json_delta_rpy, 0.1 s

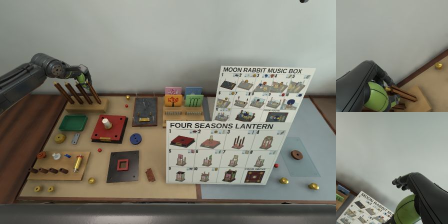R 530 -289 572, -1 0 -100, 100 0 -1, 96, tips 15 -12 123, 21 106 124, 4 106 125, -13 107 122, -28 104 102. L 604 384 180, 1 0 -100, -100 3 -1, 3, tips 15 -32 124, 17 -57 126, 6 -44 70, -9 -40 62, -20 -39 55. Base. Head 0 55. Camera 96 1 682, 57 0 -82, 0 -100 0

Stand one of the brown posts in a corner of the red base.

{"left": {"position": {"x": 0.1, "y": 0.2, "z": 8.0}, "grip": 0.00, "middle": {"middle_x": 0.0, "middle_y": 0.0, "middle_z": -1.0}, "ring": {"ring_x": -0.4, "ring_y": 0.1, "ring_z": -1.3}}}
